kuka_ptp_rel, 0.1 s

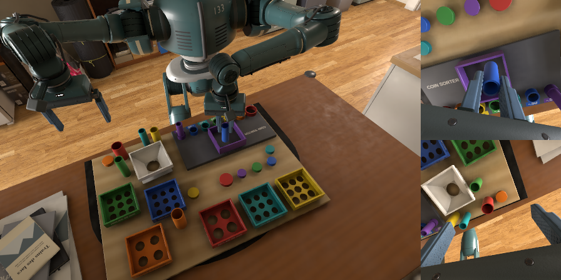R joints 126 67 -106 99 -74 105 -148, 420 -372 254, 0 0 -100, 0 -100 0, 110. L joints 102 15 -97 94 -80 85 -120, 433 2 136, 1 1 -100, -31 -95 -1, 23. Torso joints 336. Base. Camera 913 -119 683, -63 9 -77, 21 98 -5

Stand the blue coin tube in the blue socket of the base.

L: PTP_REL {A1 0.40, A2 -2.45, A3 0.71, A4 0.80, A5 0.51, A6 0.16, A7 2.32}
L: GRIP(0.2)
